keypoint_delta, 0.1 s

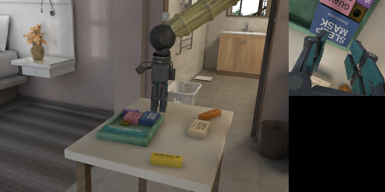R 61 319 926, 0 100 0, 15 0 99, 44. Camera 394, 1 30 95, 100 -3 0

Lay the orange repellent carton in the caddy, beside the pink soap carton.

R553500518515500498484500499
